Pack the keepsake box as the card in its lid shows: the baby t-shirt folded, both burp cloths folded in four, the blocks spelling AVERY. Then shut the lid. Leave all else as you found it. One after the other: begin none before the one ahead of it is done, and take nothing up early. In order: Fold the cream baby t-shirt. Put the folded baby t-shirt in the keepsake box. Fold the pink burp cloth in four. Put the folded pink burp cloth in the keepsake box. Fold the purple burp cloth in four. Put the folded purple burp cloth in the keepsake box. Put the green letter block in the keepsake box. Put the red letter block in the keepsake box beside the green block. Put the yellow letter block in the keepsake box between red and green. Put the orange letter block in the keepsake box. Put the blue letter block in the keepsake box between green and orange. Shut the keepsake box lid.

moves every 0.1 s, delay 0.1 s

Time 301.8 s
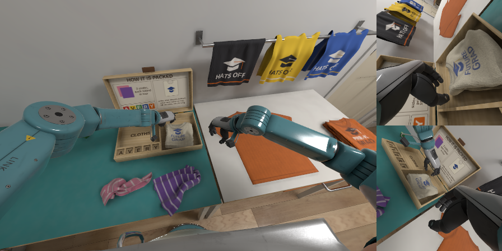C550 R532624340500600500446500584037t515521624i521573625m504573625e608579283 L470643376484591537419510442034t515478624i521429626m504429625e428557297 E493550

L487487481494491496500e472487495
L487487481494491496500
L487487481494491496500
L486487482494491496500
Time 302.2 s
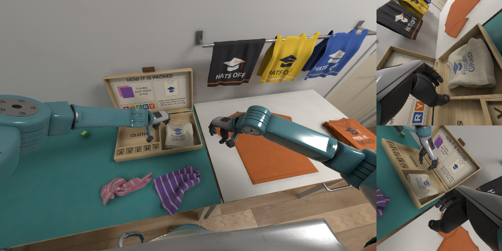C550 R532624340500600500446500584037t515521624i521573625m504573625e608579283 L465638368485595528428509431036t515479624i521428626m504428625e415552295 E493550

L487487481494490496500
L487487481494490497500
L486488481494491497500i500499500m500499500
L481491479495492497500
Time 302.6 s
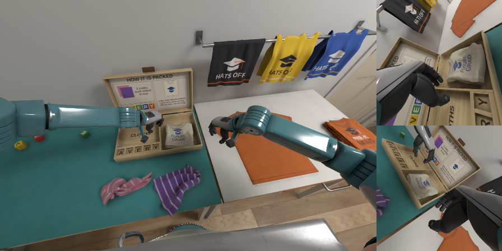C550 R532624340500600500446500584037t515521624i521573625m504573625e608579283 L459632359487598518440507420036t515479624i521428626m504428625e405547291 E493550

L476494476496493497500
L474496474497494497500e472495480
L475495474498494497500e473496478
L475495474498493497500e473495476
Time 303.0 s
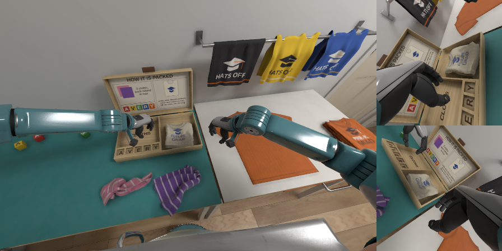C550 R532624340500600500446500584037t515521624i521573625m504573625e608579283 L450629349490599511449505414037t515479624i521427626m504427625e394544284 E493550

L475496474497493497500e475498475
L474496474497493498500e476497474
L474496474497494498500
L474495474497494498500
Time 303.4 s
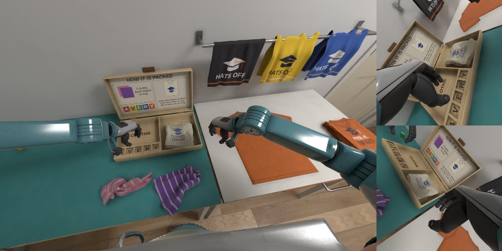C550 R532624340500600500446500584037t515521624i521573625m504573625e608579283 L439627337494600507458504409037t515479624i521427626m504427625e382543273 E493550

L475495474497493497500
L475495474498493497500
L475495474498493498500
L474496474497493498500
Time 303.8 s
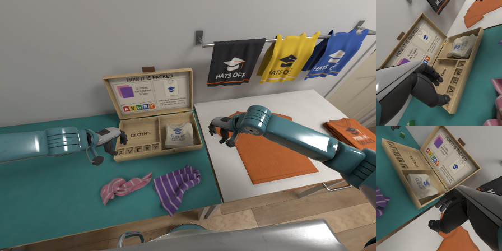C550 R532624340500600500446500584037t515521624i521573625m504573625e608579283 L428624325497600503468502405037t515479624i521427626m504427625e373542259 E493550

L476496476497494498500
L485497485
L495499495499499499500
hold
